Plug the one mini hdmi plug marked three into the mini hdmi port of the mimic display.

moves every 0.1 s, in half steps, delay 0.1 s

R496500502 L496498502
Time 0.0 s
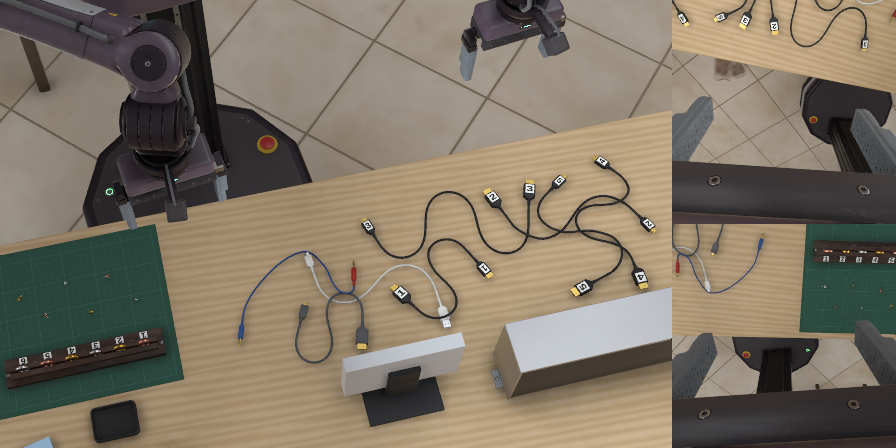C563 R453828422500600500406500466110e385749457 L565828480500600500406500466110e545747554

R497502503 L497502503
R497512503e506516500 L497512503e499514492
R497526503e506530500 L497524500e499528492
R497538500e504540498 L497536500e499538492
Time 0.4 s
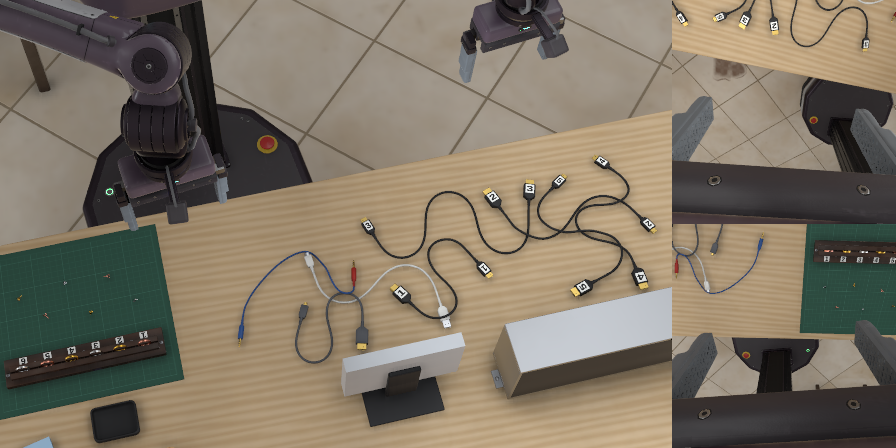C563 R453832422500600500406500466110e385752457 L565831480500600500406500466110e545751554

R497546500e504544496 L497546500e502542494
R496550502e504546496 L497550503e502544494
R496546502e504546496 L497544503e502544494
R496540502e505544497 L496540502e501542493
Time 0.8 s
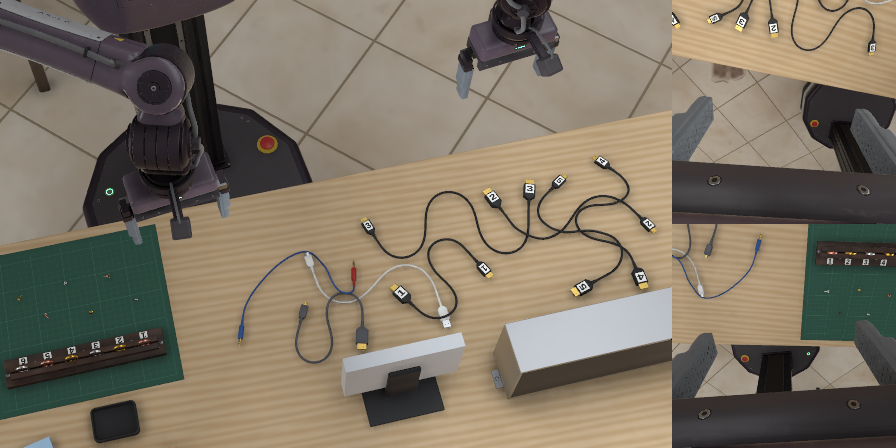C563 R453842422500600500406500466110e385762456 L565842480500600500406500466110e546760554

R497538503e504542498 L496538502e501540493
R499536501e506540500 L497534503e498538493
R497536500e506542500 L497534503e498538493
R496540502e504544498 L496540502e501540493
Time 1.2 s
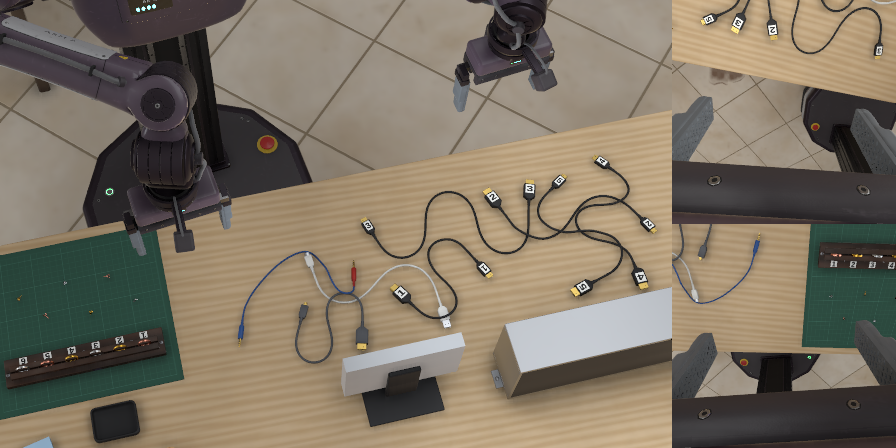C563 R453851422500600500406500466110e385771456 L565850481500600500406500466110e546769554

R497540503e504542498 L496540502e501540493
R499540501e506542500 L497538500e501540493
R497538500e506542500 L499538501e498540493
R496538502e504542498 L497538503e498540493
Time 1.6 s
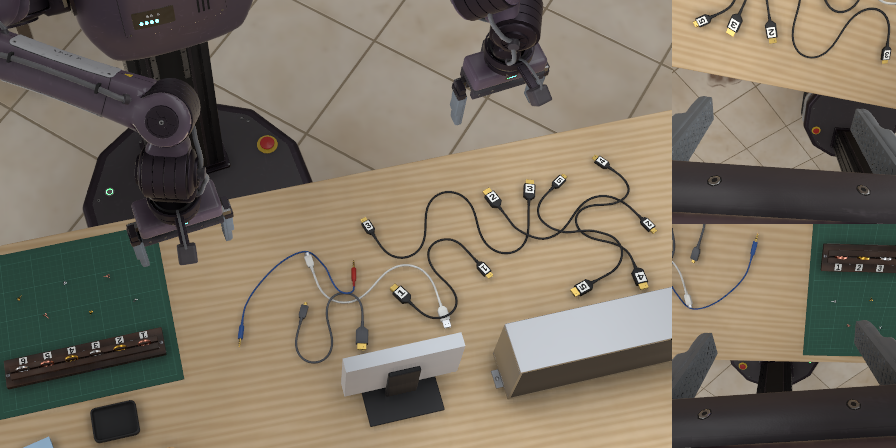C563 R453860422500600500406500466110e385780456 L565860480500600500406500466110e546778553

R496534502e504540501 L496532502e498538493
R497526503e506536505 L496524502e495534493
R497514503e506522502 L499512501e495520493
L499502501
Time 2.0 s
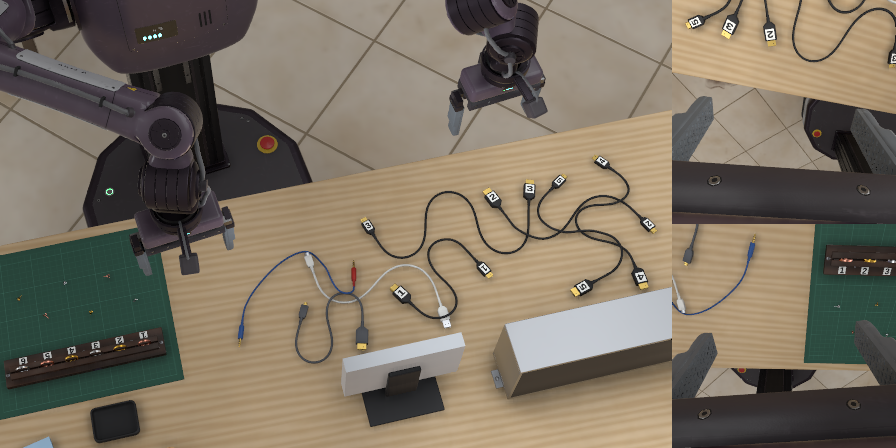C563 R453866422500600500406500466110e385787457 L565865480500600500406500466110e545785554

R499498501
hold
hold
R497502500501492496460 L478514494496498504460
R499504501502484489460 L457530486494496510460
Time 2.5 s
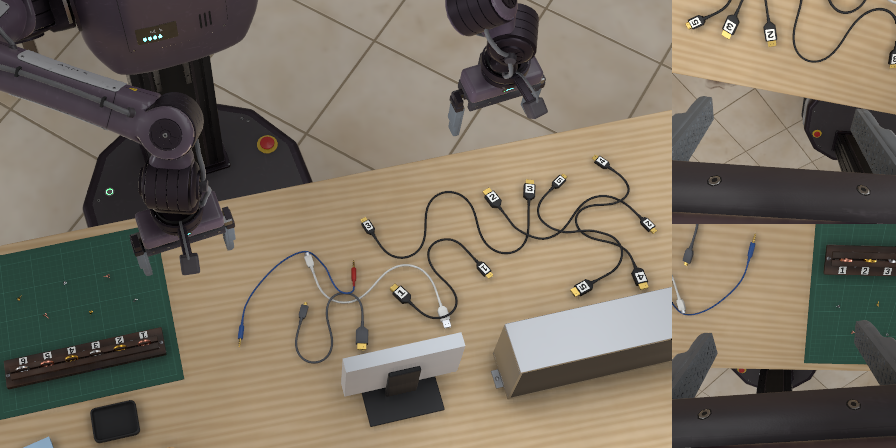C563 R453866422500600500406500465110e385787457 L565866480499600500406499466110e546786554

R499504504502478483460 L438546477491496513460
R500504506502472480500 L425554471488494516500
R503506508500470479500 L417558470488492516500
R505506512500470479460 L416558471491492516500
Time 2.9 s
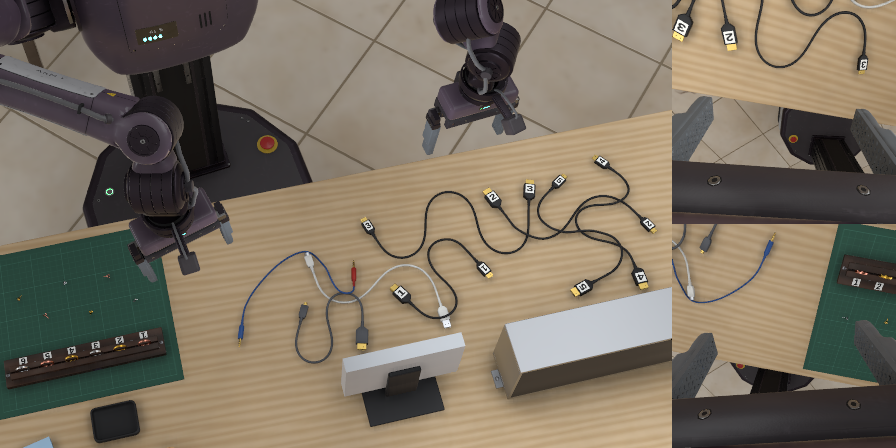C563 R453867423513599503415512449096e375790455 L551877475489599493408487463110e553794555

R505506515499470477460 L416558474494492513500
R505506515499470477460e457518497 L418558475495492509500
R505504518497470476460 L419562477496492504460
R508504521496470478471 L425566479500492500460
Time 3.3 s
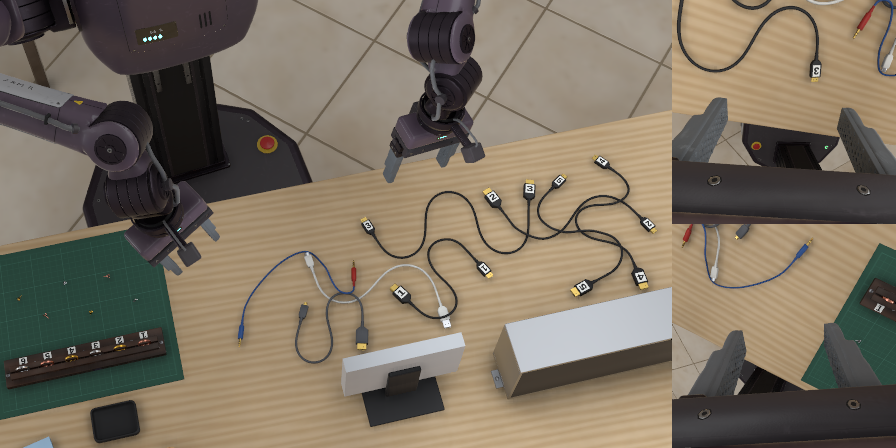C563 R455868426528596506432524431048e365794454 L533890468482598488412478458073e556799548

R509506524494470476500 L435574486507492493460
R510506525494472476500 L447580491512494484473e485510396
R510502522494476479500 L464574495513494479500e484522400
R508502521493480483500 L483562498512496481500e485530415
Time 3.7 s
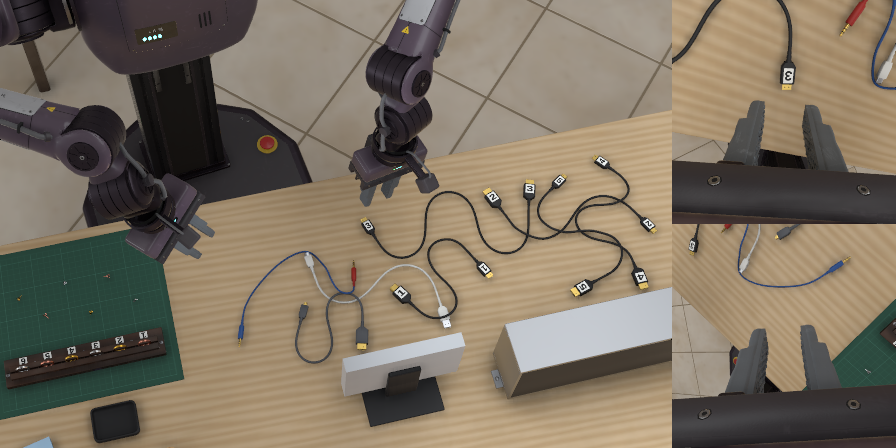C563 R458870431544589511456531416026e357800454 L519908465492600495413490451024e553801528

R507502517495486488500 L495544503509498487500e489526440
R507500514497490492500 L499526504506498490500e492518461
L500512503
hold
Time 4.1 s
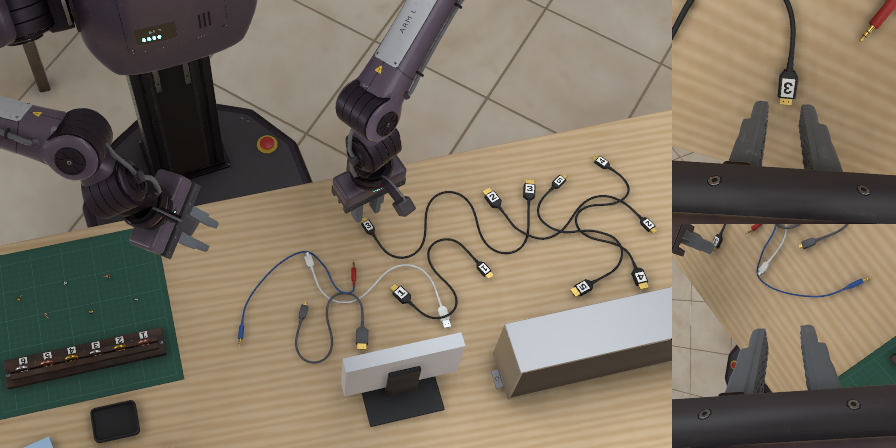C563 R459870433548587512465531412026e354802454 L519915465500600500414500449024e552805520

hold
hold
R499498501499500499500
hold
L500498503
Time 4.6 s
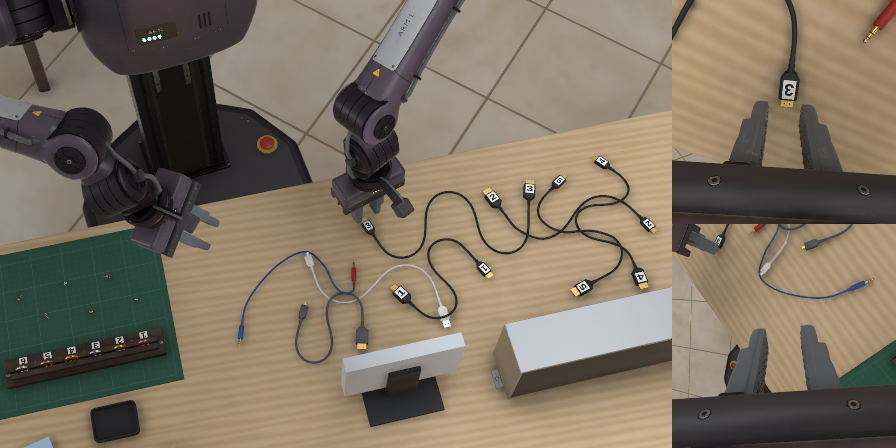C563 R459870433549586511465531412026e353802454 L519915465500600500414500449024e552805520

hold
hold
hold
L497514500
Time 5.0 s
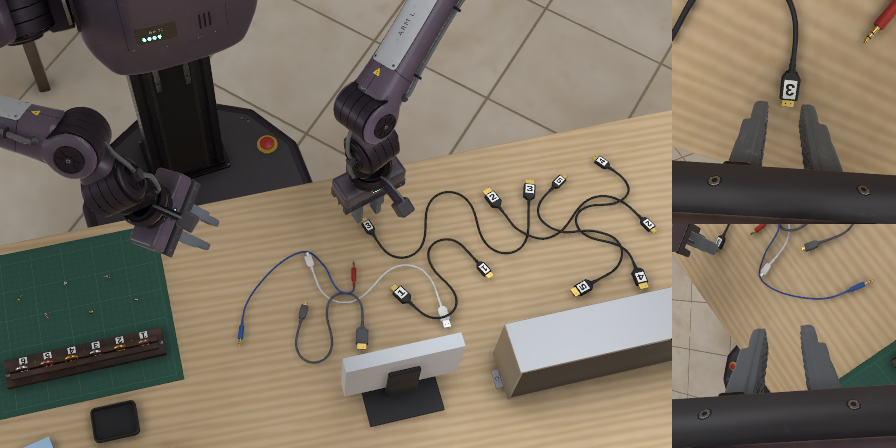C563 R459870433549586511465531412026e353802454 L519915465500600500414500449024e552805520

L496528496500502500500
R499500501 L497526497
L497516500500502500500
L499506501
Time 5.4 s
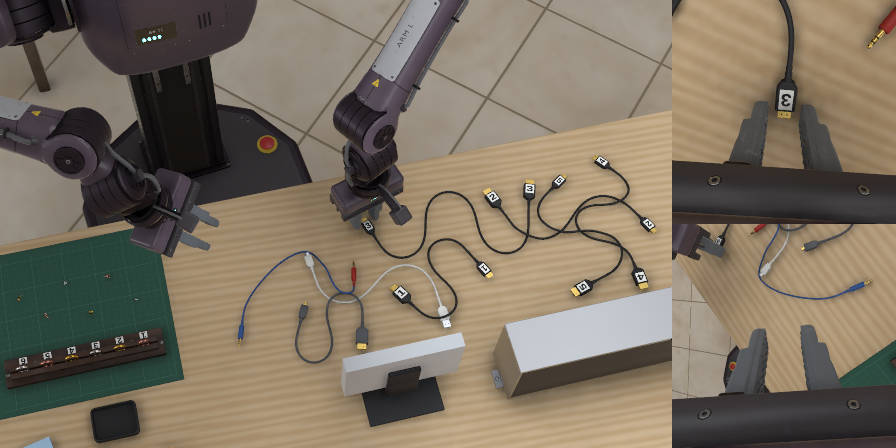C563 R459870433549586511465531412026e353802454 L518921465500600500413500451024e551807517

L500502503
hold
L500498503500500500476
L499498501
hold
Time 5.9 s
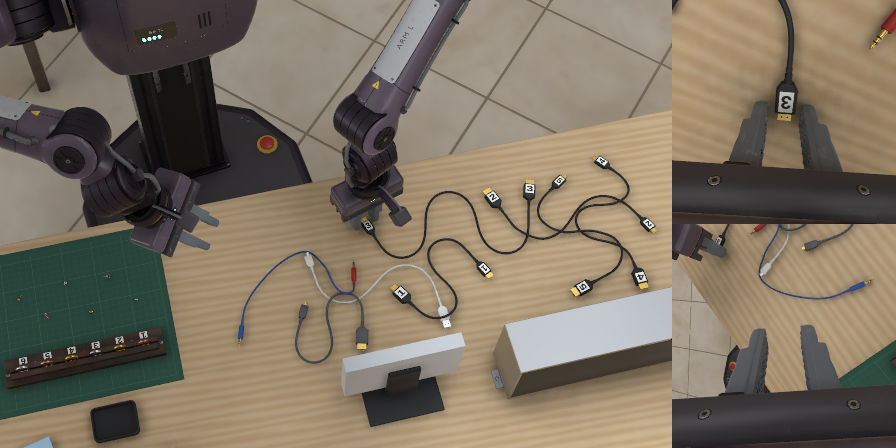C563 R459870433549586511465531412026e353802454 L519921465500600500413500451024e551808516

hold
hold
hold
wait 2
R502500510498494493500 L499480501499498504500
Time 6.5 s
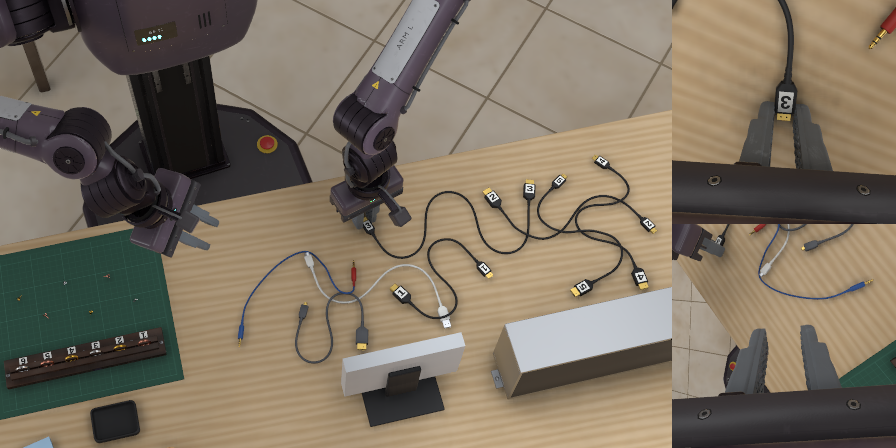C563 R459870433549586511465531412026e353802454 L519921465500600500413500451015e551808516

R508500518495486488500 L496458502498496511500
R512500526492480482500 L493444502494496522500
R515500532489476477500 L492440503492494530500
R518502534487476475500 L492440503494492534500
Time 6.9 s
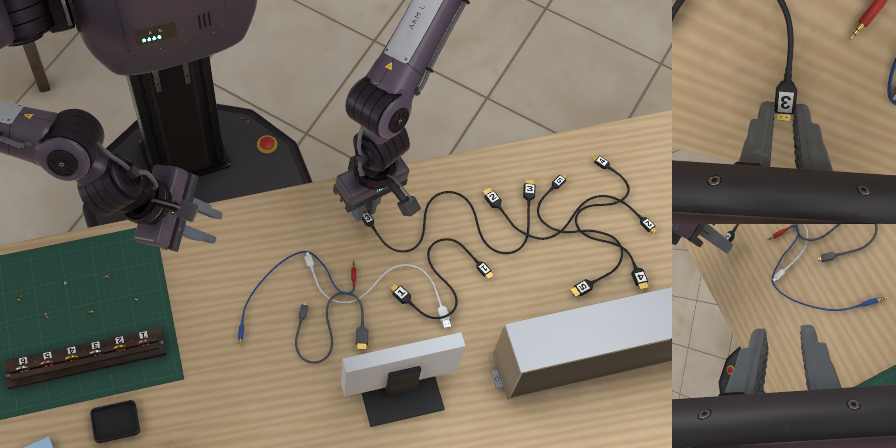C563 R462871438558580514482529406026e349806455 L517910465485599496416485448015e556807529

R521500534486476474500e482518503 L492442506495492536500
R522500535484476475500 L492444506494492534500
R522500535483478474500 L491444508494492534500
R522500535484480473500 L491446510496494534500
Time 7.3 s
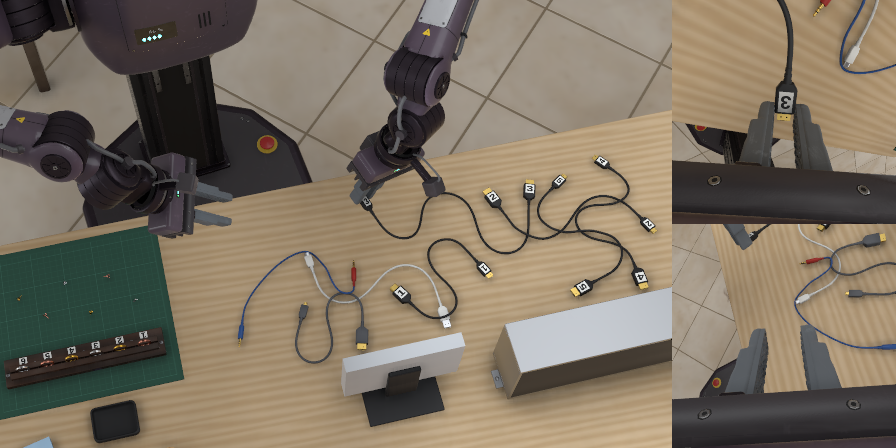C563 R468871446571568517507517402026e345810455 L516896466457590489428459444015e562812544

R522498535483480474500 L492448509496494534500
R524498537481480473500 L492450509496492534500
R526498537481480473500 L494452513498492536500
R526498537480482474500 L494454516498494536500
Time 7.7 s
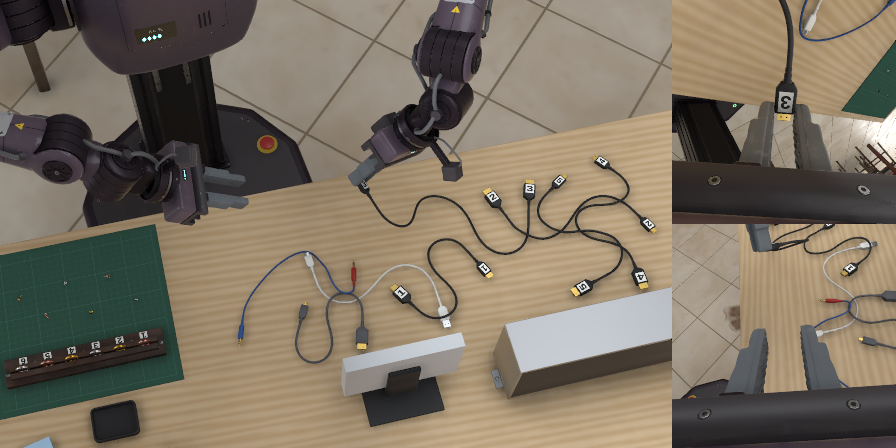C563 R473871453580557519521503402026e343815454 L514887468438577485443442442015e564819556

R526498537478484473500 L493454517495494536500
R528498535478486473500e511516488 L493456517497494537500
R530496535478486473500e516514485 L494458519498496536500
R532496533478486473500e522514482 L494460519499496534500
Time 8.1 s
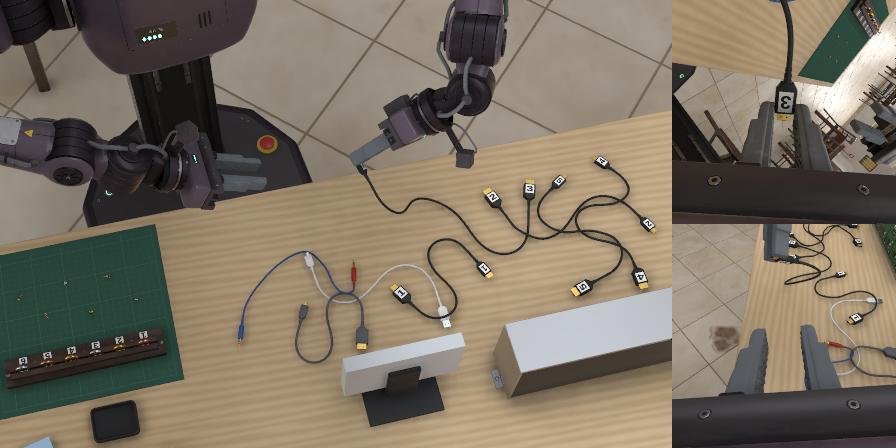C563 R480870461588544521531482407026e345819452 L513877472420557480463428441015e564829565

R532496533477488472500 L494462522498496536500
R533494532477490472500 L494464524498498536500
R533494532477490472500 L496466526498498536500
R534494528477492472500 L496468526499498537500
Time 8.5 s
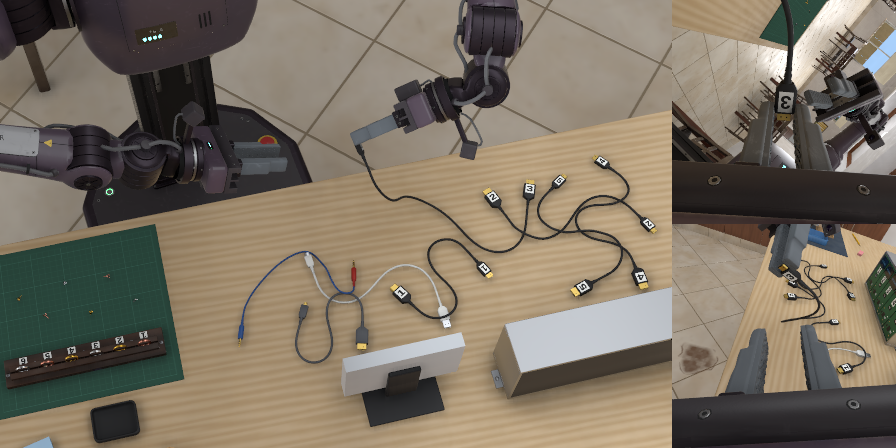C563 R488869468593528522533459415026e351824447 L513869476409534477485420442015e563838573

R536494526475492470500 L496472526501498535500
R538494526474494472500 L497476524500498530500
R540494524474496472500e551526476 L497480521499500526500
R538492523474496472500e558528479 L497486519498500520500
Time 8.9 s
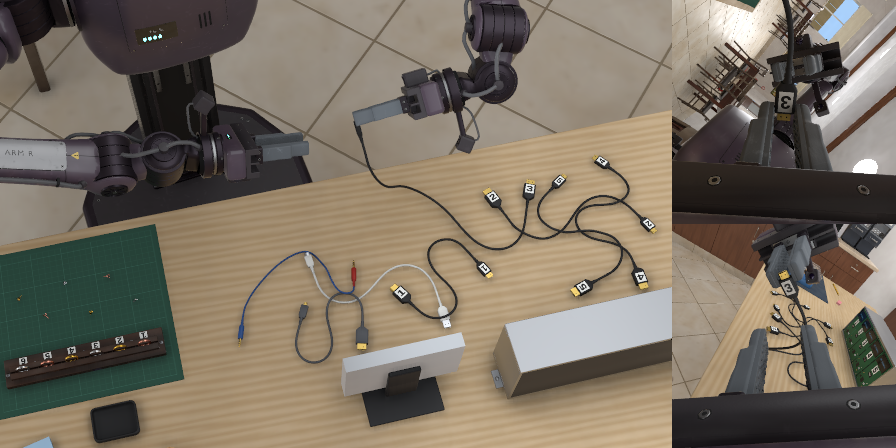C563 R498868474597510523524435428026e361830442 L513864482403510476506419442015e560847579

R539492519476498473500 L498490514499500513500
R536492516480500474500 L496494507500500506500
R531492514482500478500
R522494509486500485500 L497498500500500500500
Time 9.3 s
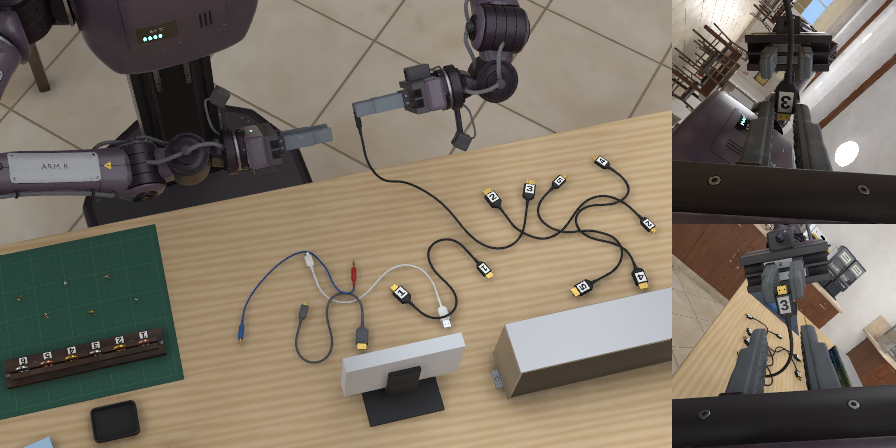C563 R505867476597498523513422438026e372837439 L513863483403506476510419441015e559849581

R513494506491500489500
R504496504 L497498503
hold
hold
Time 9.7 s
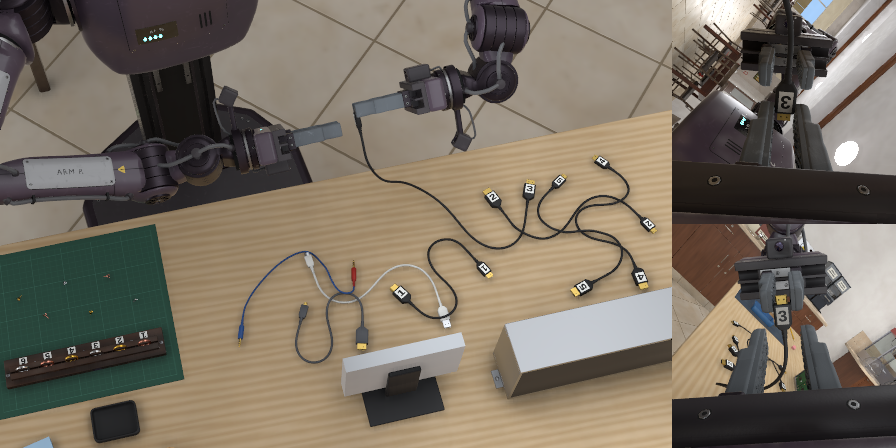C563 R507866477597495524510419442026e375839438 L513863483403506476510419442015e559849581

hold
hold
hold
R495498503 L496498502
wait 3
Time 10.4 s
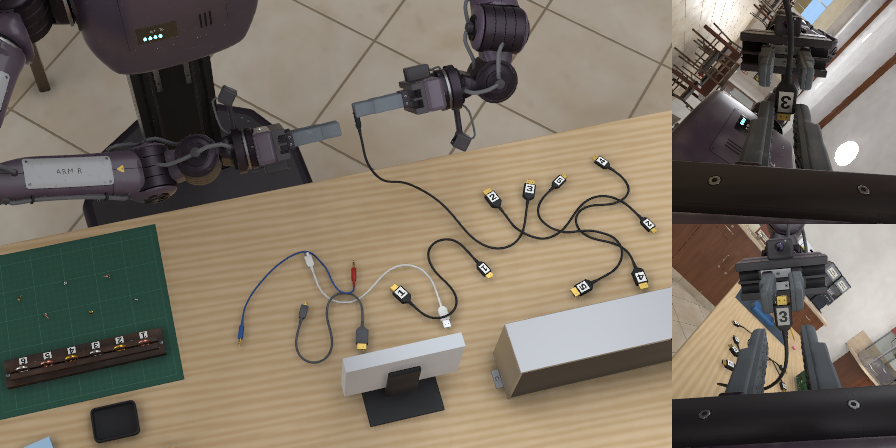C563 R507866477597495523510419442026e374839438 L513863483403506476510419442015e559849581

R513500501
R527500503500500497500
R530500505e540508498
R526498507e534500498
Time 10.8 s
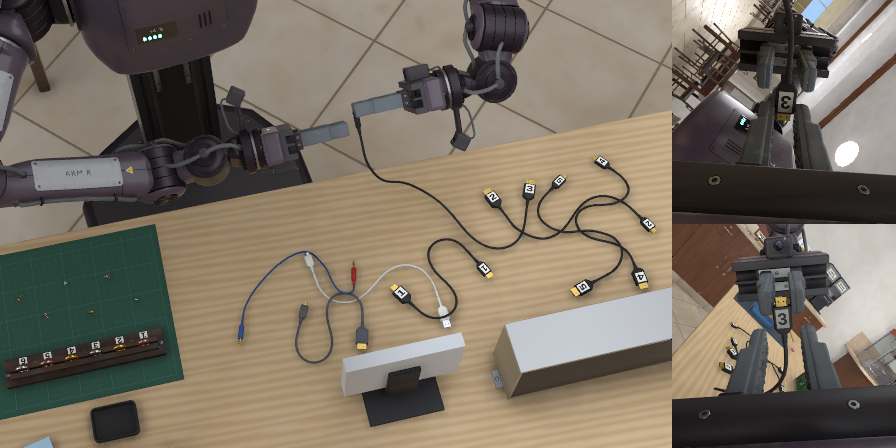C563 R513867478597494524509419442026e380840438 L513863483403506476510419442015e559849581

R517496507
R510496506
hold
R499498501
